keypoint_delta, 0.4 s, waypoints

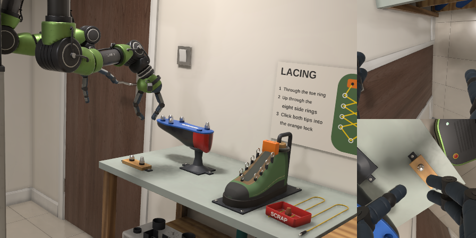R -94 298 1566, 0 100 -1, -98 0 -18, 26, tips 0 -22 146, 12 21 146, -12 21 147. L -314 250 1825, 43 85 32, -68 53 -50, 126, tips 0 75 145, 12 -74 147, -12 -74 147. Base. Camera 1287, 1 19 98, 100 -6 0

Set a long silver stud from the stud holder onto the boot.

R483620518494500505504501501t500500500i500500500m500500500 L500500500 B500500500
